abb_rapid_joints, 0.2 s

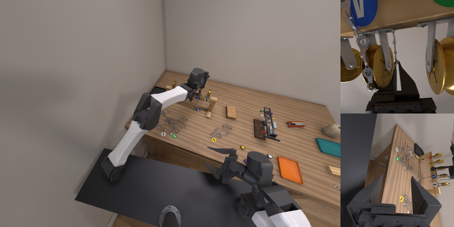R joints 20 -65 169 25 60 113, 210 -119 960, 47 70 -54, 80 -7 60, 75. L joints 33 56 52 -10 101 0, 687 -63 1014, 92 -37 -13, 37 93 2, 6. Camera 26 16 1497, 58 13 -81, 22 -98 0
T_ROB_R: MoveAbsJ [19.6,-64.5,168.5,24.6,60.2,112.7], vmax, fine, tool0;
T_ROB_R: g_MoveTo 75.0;
T_ROB_L: MoveAbsJ [32.6,56.0,51.7,-10.0,100.8,0.4], vmax, fine, tool0;
T_ROB_L: g_MoveTo 6.1;

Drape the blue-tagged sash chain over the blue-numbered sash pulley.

T_ROB_L: MoveAbsJ [32.6,56.0,51.7,-9.7,100.8,0.5], vmax, fine, tool0;
T_ROB_L: g_MoveTo 28.1;
